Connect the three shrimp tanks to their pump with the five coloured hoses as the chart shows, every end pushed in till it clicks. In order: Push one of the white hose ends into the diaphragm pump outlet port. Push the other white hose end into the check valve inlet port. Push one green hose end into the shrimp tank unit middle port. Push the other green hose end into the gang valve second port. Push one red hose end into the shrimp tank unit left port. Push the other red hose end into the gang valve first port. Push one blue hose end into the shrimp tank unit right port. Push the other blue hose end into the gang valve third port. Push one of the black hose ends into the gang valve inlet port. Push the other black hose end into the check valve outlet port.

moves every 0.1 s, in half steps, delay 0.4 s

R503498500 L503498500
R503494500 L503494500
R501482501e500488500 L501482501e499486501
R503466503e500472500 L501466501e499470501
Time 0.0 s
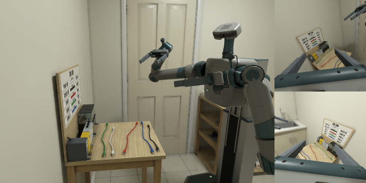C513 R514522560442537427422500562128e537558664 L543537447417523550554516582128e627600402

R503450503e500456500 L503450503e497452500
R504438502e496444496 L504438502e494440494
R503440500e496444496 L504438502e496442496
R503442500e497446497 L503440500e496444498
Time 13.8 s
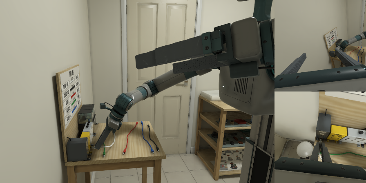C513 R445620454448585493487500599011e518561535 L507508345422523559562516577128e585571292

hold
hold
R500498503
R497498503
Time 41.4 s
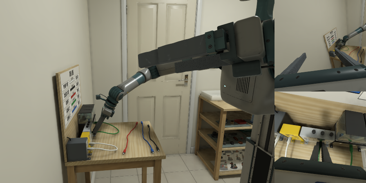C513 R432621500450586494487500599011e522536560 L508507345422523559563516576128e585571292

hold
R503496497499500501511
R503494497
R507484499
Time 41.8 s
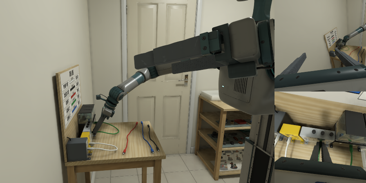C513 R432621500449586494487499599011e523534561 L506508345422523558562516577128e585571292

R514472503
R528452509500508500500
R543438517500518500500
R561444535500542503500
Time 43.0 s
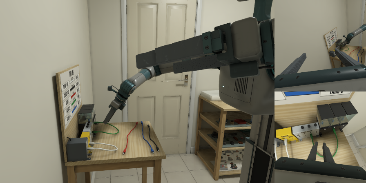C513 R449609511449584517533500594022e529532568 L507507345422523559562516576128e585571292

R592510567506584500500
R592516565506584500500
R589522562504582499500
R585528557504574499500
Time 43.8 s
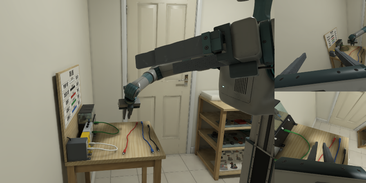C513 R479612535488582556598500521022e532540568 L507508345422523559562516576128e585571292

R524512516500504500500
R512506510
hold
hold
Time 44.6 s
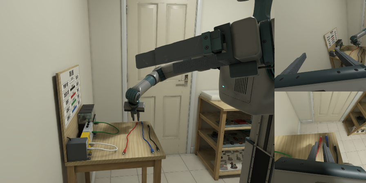C513 R494619545507581558599500489022e538542572 L507507345422523559562516576128e585571292

hold
R501498499
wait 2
R505510517500504500500
R508524534500506500500
R509542547500510500500
R507550548500510500500
R508546537
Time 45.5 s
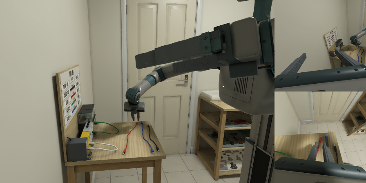C513 R494619545507581558599500489022e538542572 L507508345422523559562516576128e585571292

R505534523
hold
R503506503
hold
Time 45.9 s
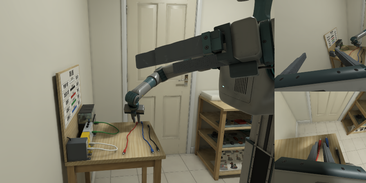C513 R495628554511581558599499483022e541543574 L507507346422523559562516576128e585571292

hold
hold
R501500499499500501478
hold
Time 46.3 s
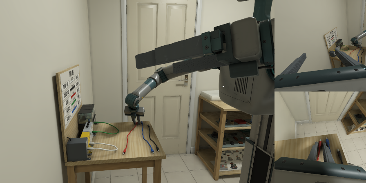C513 R495630555511581558598500483022e542544574 L507507345422523559562516576128e585571292

R503500500
R503500500500500500500
R501494499
R497480497
R483460491500492500500
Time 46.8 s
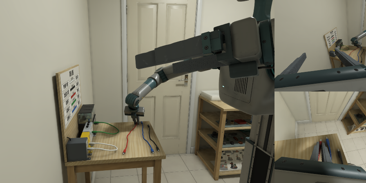C513 R495630555510581558598500483011e542544574 L507508345422523559562516576128e585571292

R464440482500476500500
R445434475500456500500
R436436470500438500500
R430444467500426500500
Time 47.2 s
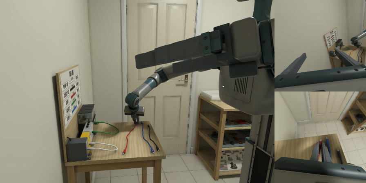C513 R495628554510581558599500483011e542544574 L506508345422523559562516576128e585571292

R425454464500420500500
R420468463500418500500e501472510
R418480460500418500500e503472511
R415490457499418501500e505474511
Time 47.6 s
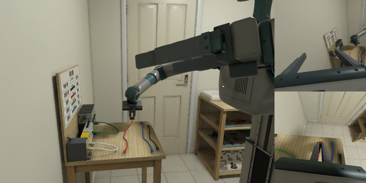C513 R483617549490581558599500517011e540538575 L506508345422523559562516576128e585571292

R415496454499418501500
R415500454499420501500
R418500454499420501500
R419500453499418501500
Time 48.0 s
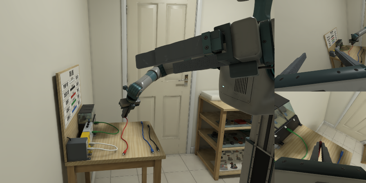C513 R469613542465581546579499562011e540533577 L507508345422523559562516576128e585571292

R421502451499418501500
R425506453499422501500
R432510454499430501500e485488493
R443520458499444501500
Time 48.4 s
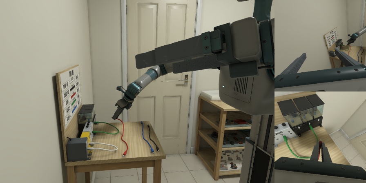C513 R454613534447581524540499592011e542531579 L507507345422523559562516576128e585571292

R456530462499460501500
R465532469499476501500
R469524479
R476512490
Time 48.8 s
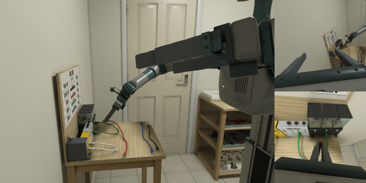C513 R443615526442581502502499600011e542530579 L507507345422523559562516576128e585571292

R485504495
R493498498
R497498500
hold
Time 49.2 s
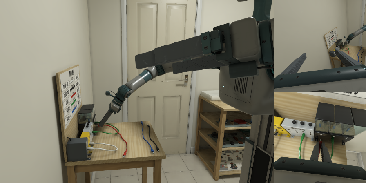C513 R435620521442581492487500599011e536531574 L506508345422523559562516576128e585571292

hold
hold
R500498497
R496498496
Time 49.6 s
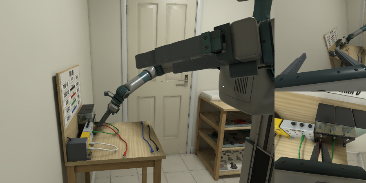C513 R434620521442581493487500599011e536532574 L507507345422523559562516576128e585571292

R492498497
R486496497
R480496497
R475498497
R465498495498500504500
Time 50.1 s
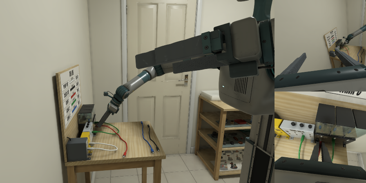C513 R433620521442581493487500599011e535532573 L507507345422523559562516576128e585571292

R456500495498500507500
R456500495500500508500
R469500496
R480498500500500506500e496500496
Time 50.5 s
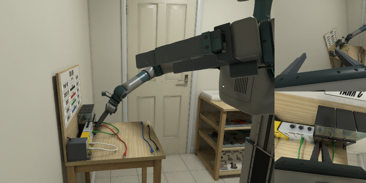C513 R430620520443582493488500599011e533532571 L507507346422523559562516576128e585571292

R494496500e504498504
R503496500500500503500e507496507
R508496500e507498507
R510496499
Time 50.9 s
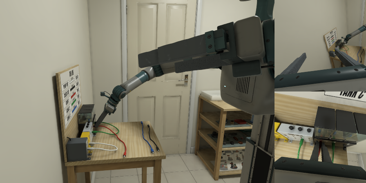C513 R429620520443582493488500599011e531533570 L508507346422523559563516576128e585571292

hold
hold
hold
hold
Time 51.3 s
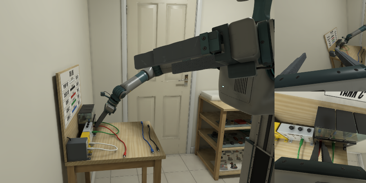C513 R429620520442581493487500599011e532532571 L506508345422523558562516577128e585571292

R504496499500500500511
R503494497
R507484499
R514472500
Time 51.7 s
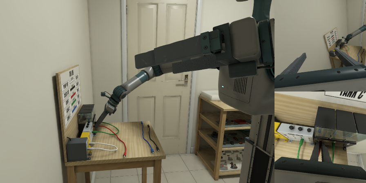C513 R429620520442581493487500599011e532532571 L506508345422523558562516577128e585571292

R525454501499496499500
R538442494499488499500
R557446467500466497500
R575462434501444499500
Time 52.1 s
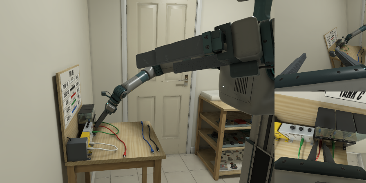C513 R430618520442581493488500599022e533531572 L507507345422523559562516576128e585571292

R586482410501428499500e517472517
R587494400500422497500
R587500397500420497500
R587502397500420497500
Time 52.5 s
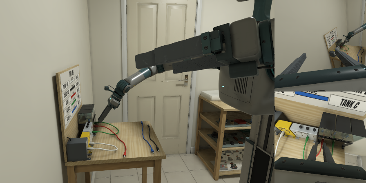C513 R437610517444581486476500597022e537527576 L507507346422523559562516576128e585571292

R589506399500420497500
R590508400500418497500
R589516405501420499500
R587524409501422499500e458516465
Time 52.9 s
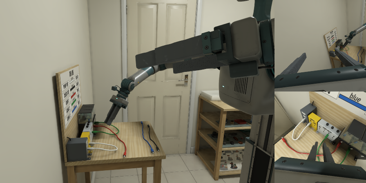C513 R452609500457582463435499576022e540523579 L507507345422523559562516576128e585571292

R578530417501432499500
R568532430501446499500
R555530445500464500500
R543524459500480500500
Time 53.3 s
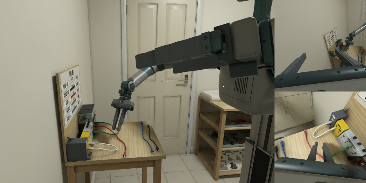C513 R469612482482583448405500532022e535524575 L507507345422523559562516576128e585571292

R530518471
R519510482
R510506490
hold
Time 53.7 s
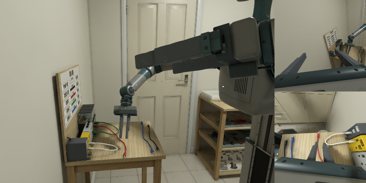C513 R479617472496584445400500507022e530527571 L506508345422523559562516576128e585571292

hold
hold
R500510480
R497522459500504500500
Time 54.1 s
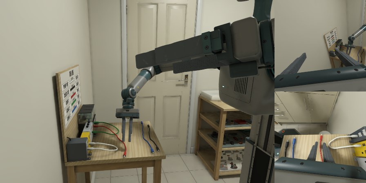C513 R482620468497584445400500505022e529529569 L507507345422523559562516576128e585571292

R496540440
R494548439500506500500
R497546453e469528455
R499534473
R502520490
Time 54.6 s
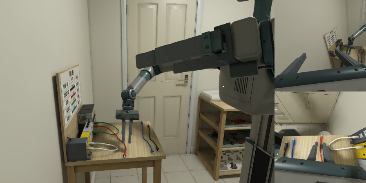C513 R481621465497584445400500506022e527530567 L507507345422523559562516576128e585571292

hold
hold
hold
hold
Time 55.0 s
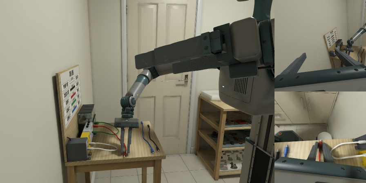C513 R480629456496584445400500508022e522535559 L506508345422523559562516577128e585571292

R501500501500500500478
hold
hold
hold
R499494501
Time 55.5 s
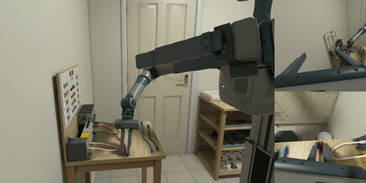C513 R481630456496584445400500508022e522535559 L507508345422523559562516576128e585571292

R497480503
R487460512500510500500
R475442526500524500500
R459434541500544500500
R446436551500562500500
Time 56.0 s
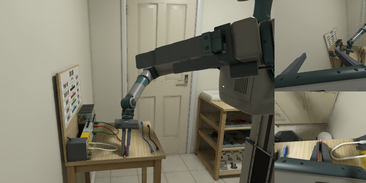C513 R481630456496584445400500508011e522535559 L507508345422523559562516576128e585571292

R435446556500574500500
R428458560500578500500
R423472565500580500500
R421486567500580503500e507516502
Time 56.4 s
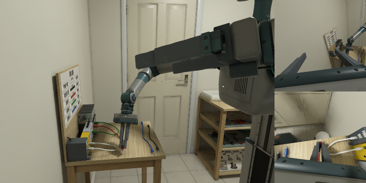C513 R476622460489584446402500521011e524531563 L507508345422523559562516576128e585571292

R420494570500580503500e499520493
R420496570500580503500
R428502569500578500500
R436510563500572500500
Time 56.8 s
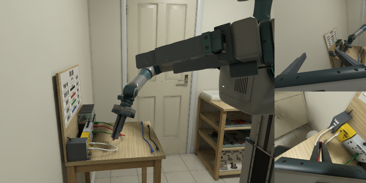C513 R462614472465584459425501566011e529530568 L507508345422523559562516576128e585571292

R449522557501558501500
R461530549501540501500
R468530536501524501500
R471522522
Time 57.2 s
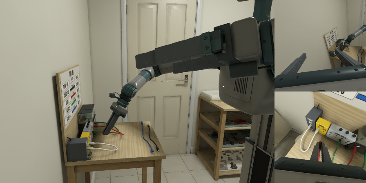C513 R450614482450584477458500591011e528533566 L507508345422523559562516576128e585571292

R477512511e486500486
R483502502
R490498498
hold
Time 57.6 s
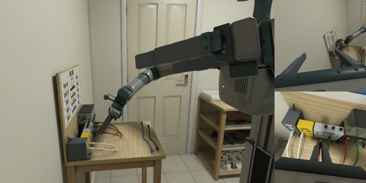C513 R441619492446584493486500599011e526539562 L507508345422523559562516576128e585571292

R500498500
hold
hold
hold
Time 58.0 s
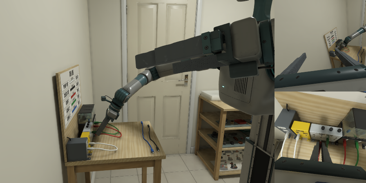C513 R437620492446584493487500599011e524538561 L507508345422523559562516576128e585571292

R499498501
R494498500
R489498500
R484496498
R480498500
R475498497499500501500
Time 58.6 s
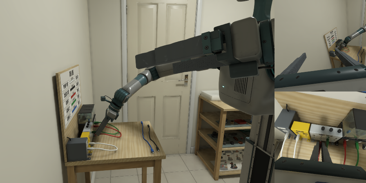C513 R437620492446584493487500599011e524538561 L507508345422523559562516576128e585571292

R465498495498500504500
R453498495500500508500
R455498496
R462498498
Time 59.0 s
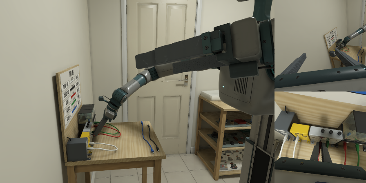C513 R434620492446584493487500599011e523538559 L507507345422523559562516576128e585571292

R480498500498500507500
R493498501498500504500
R503496503
R508496503500500503500
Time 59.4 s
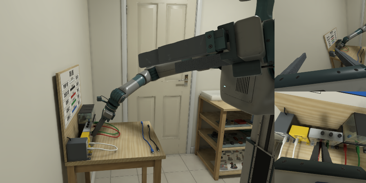C513 R432621492446584493487500599011e521539557 L508507345422523559562516576128e585571292

R508496500
R508496500
hold
hold
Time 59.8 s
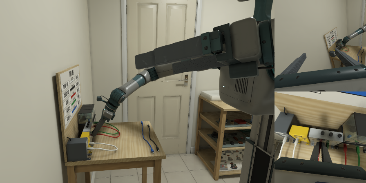C513 R432621492446584493487500599011e522539558 L506508345422523559562516577128e585571292

hold
R506496500500500500511
R503494500
R508484500
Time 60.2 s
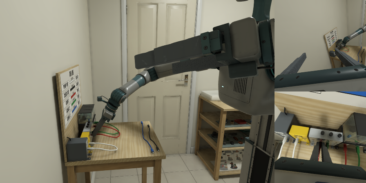C513 R432621492445584493487500599011e522539558 L506508345422523558562516577128e585571292

R513474502
R524456505500504500500e505474517
R538442514500510500500
R564446536500528500500
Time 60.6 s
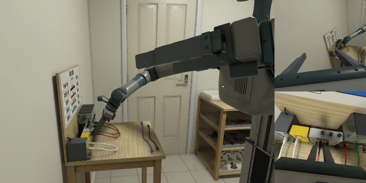C513 R433620492445584493487500599022e522539559 L507507345422523559562516576128e585571292

R588462563499548501500
R603480582500566503500
R605492590500576503500
R607500592501580501500e525514518
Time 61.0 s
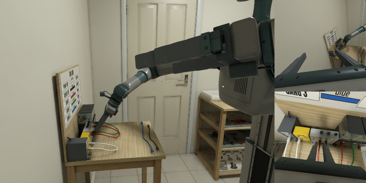C513 R439611494445583497494500600022e525534563 L506508345422523559562516576128e585571292

R608502593503582503500e520514512
R611502593503582503500e520512512
R614502593504582502500
R616504593504580502500
